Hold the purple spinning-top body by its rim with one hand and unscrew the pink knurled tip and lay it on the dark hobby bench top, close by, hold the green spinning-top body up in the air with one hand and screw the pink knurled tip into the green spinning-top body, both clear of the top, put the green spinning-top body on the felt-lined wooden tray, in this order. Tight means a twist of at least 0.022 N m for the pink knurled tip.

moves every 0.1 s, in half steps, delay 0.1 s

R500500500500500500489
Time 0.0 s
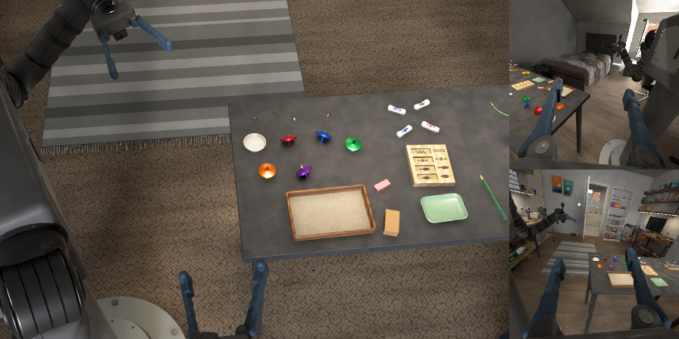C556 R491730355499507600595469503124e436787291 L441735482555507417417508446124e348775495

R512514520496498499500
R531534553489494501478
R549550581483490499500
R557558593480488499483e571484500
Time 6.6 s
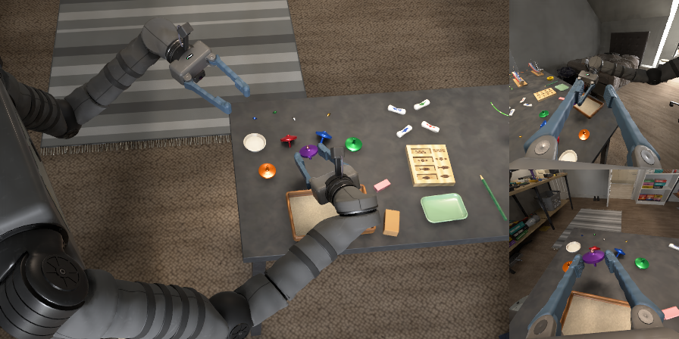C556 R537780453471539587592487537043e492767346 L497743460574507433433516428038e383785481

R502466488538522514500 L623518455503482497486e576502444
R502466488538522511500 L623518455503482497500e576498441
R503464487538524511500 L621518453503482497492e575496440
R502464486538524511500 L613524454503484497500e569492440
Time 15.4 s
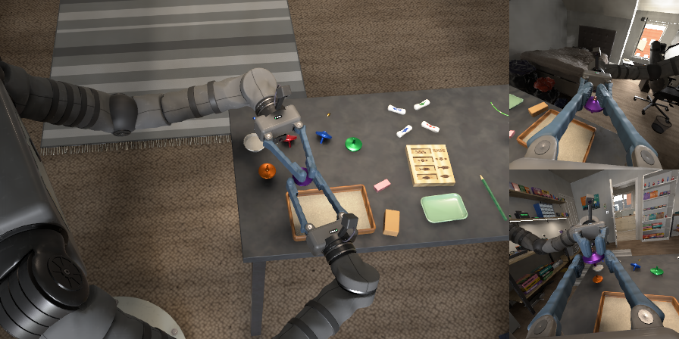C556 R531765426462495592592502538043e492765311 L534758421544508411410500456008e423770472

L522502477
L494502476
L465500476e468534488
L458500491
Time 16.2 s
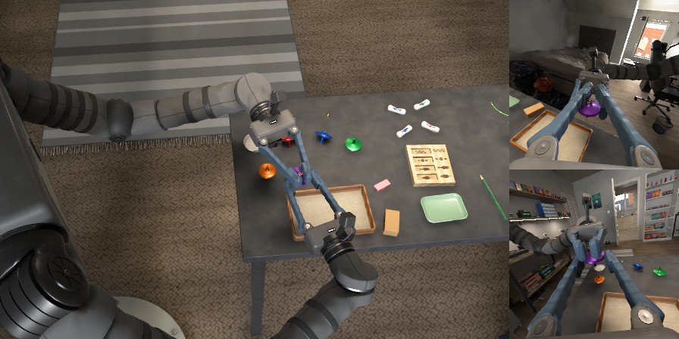C556 R529766426460495592592502540043e492765311 L531758419545509411411500455007e421773470

L522498524
L532500506
L533502486
R496500499 L529502478
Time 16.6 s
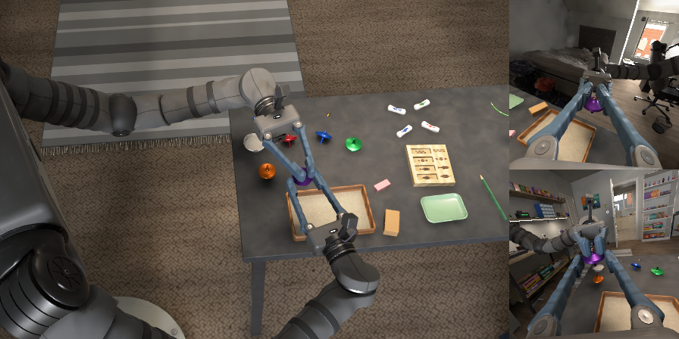C556 R530765426461495592592502539043e492765311 L534758421544508411410500455008e423770472

L522502477
L494502476
L465502476
L457500501e463530503
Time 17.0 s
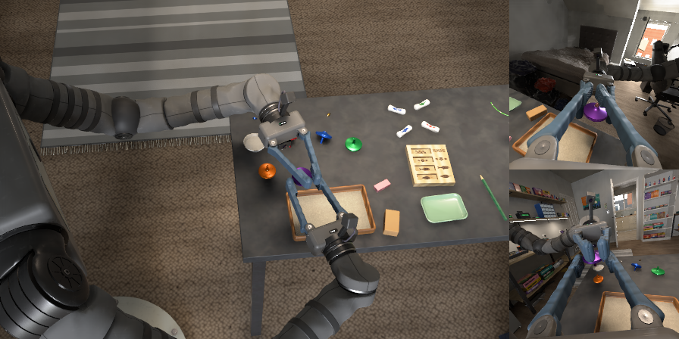C556 R530765426461495592592502539043e492765311 L535758417545509411411500455006e425769469

L470496529
L493496539
L506496526
L511498512
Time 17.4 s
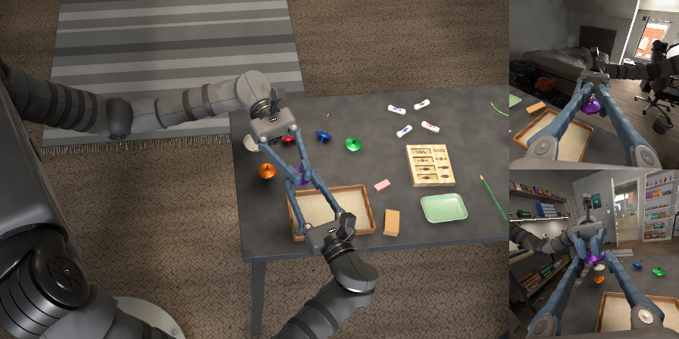C556 R529766426461495592592502539043e492765311 L531758421545509411411500455006e421772471

L509498505
hold
hold
hold
L503500505
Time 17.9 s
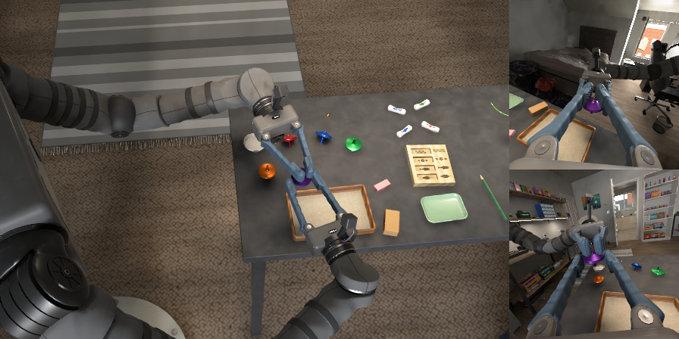C556 R530765426461495592592502539043e492765311 L532758422545509411411500455006e422771472

L509500508
L518500500
L524502487
L528504479
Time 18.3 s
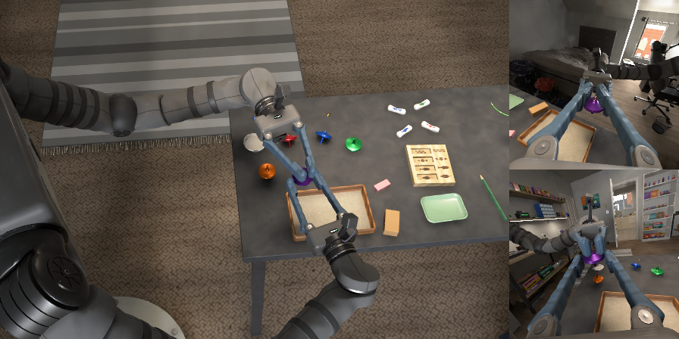C556 R530765426462495592592502538043e492765311 L534758421544508411411500455008e423770471

L522504477
L494502476
L465502476
L457500492
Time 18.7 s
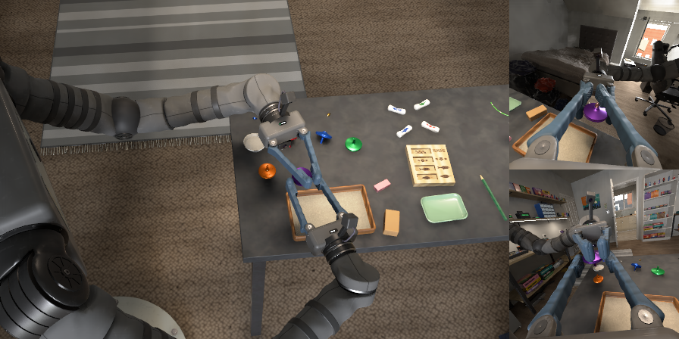C556 R530765426461495592592502539043e492765311 L535758417545509411411500455006e425769469

L470498514
L485496530e490502512
L491496532
L505498528
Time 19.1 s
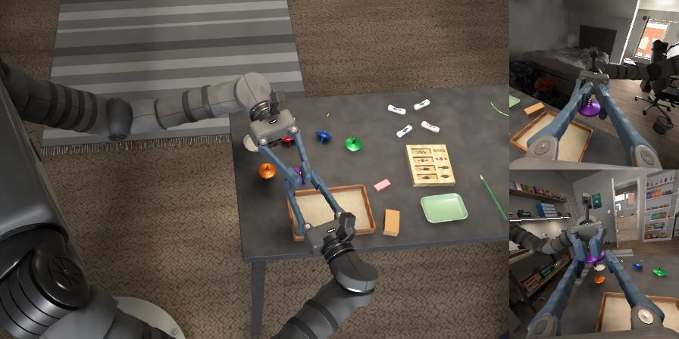C556 R529766426460495592592501540043e492765311 L531758420545509411411500455007e420773471

L522500524
L532500506
L533500486
L531502479
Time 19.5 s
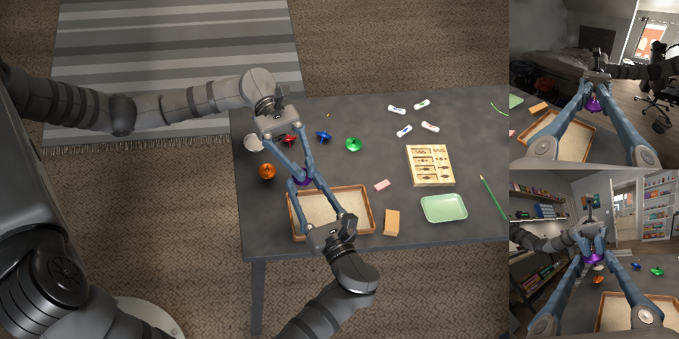C556 R530765426462495592592502539043e492765311 L534758421544508411410500455008e423770472

L522504477
L494504476
L467502474
L458500491
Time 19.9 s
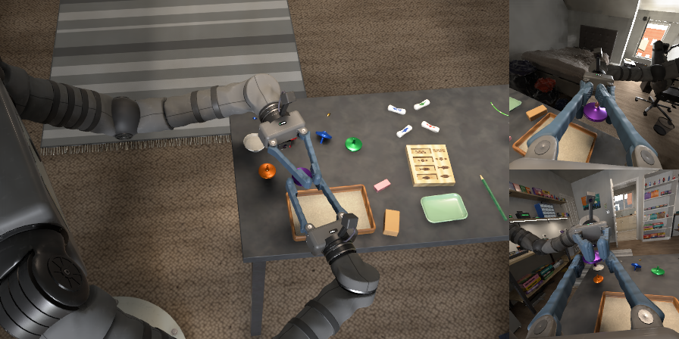C556 R530765426461495592592502539043e492765311 L535758417545509411411500455006e425769469

L470496514
L484496531
L490496533e494498513
L505496528
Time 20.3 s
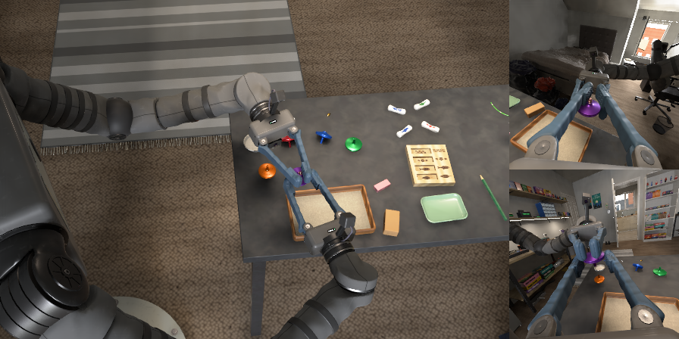C556 R529765426460495592592501540043e492765311 L531758420545509411411500455007e420772471

L522498521
L532500506
L533502486
L531504479
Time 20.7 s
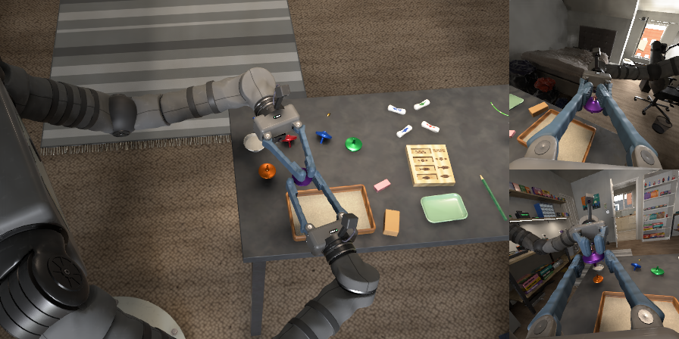C556 R531765426462495592592502538043e492765311 L534758421544508411410500455008e424769471

L522504477
L494504476
L465502476
L458500491
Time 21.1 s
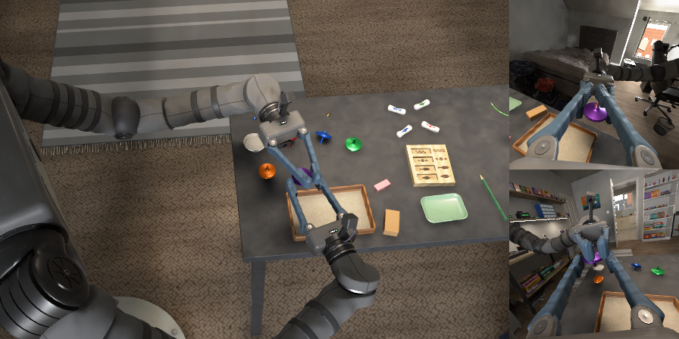C556 R530765426461495592592502539043e492765311 L535758417545509411411500455006e425769469

L470496514
L485496530
L491496532
L506498526e508490506
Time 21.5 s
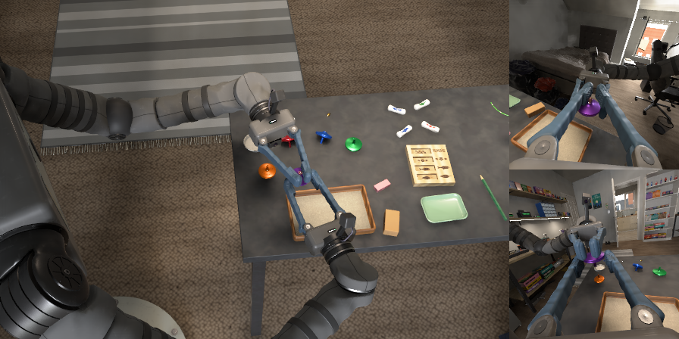C556 R529765426460495592592501540043e492765311 L531758419545509411411500455007e420773471

L522500521
L533502504
L533502486
L529502478
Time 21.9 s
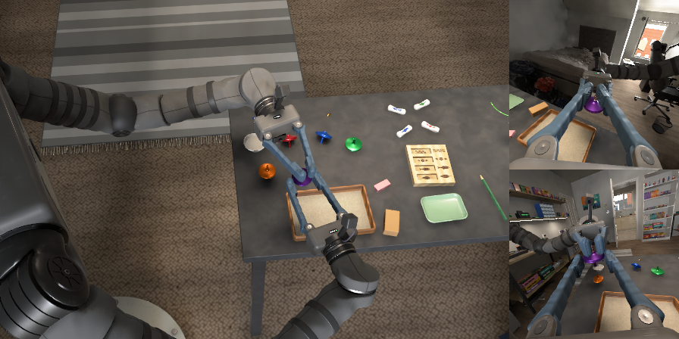C556 R530766426461495592592502539043e492765311 L534758421544508411410500455007e423770472

L521502478
L491502477
L464502477
L456500502
